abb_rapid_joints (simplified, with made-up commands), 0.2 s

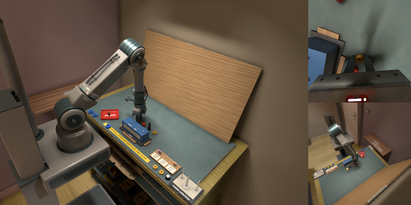R joints 9 48 22 115 -43 24 -72, 506 66 842, 1 0 -100, 89 46 1, 26. Torso joints 596. Base. Camera -179 -739 1700, 59 58 -56, 73 -68 7
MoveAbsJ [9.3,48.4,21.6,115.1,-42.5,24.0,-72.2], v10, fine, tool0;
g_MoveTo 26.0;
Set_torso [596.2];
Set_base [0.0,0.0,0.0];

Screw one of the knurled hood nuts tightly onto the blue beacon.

MoveAbsJ [10.6,46.5,23.2,115.7,-41.5,25.5,-73.2], v80, fine, tool0;
g_MoveTo 0.0;
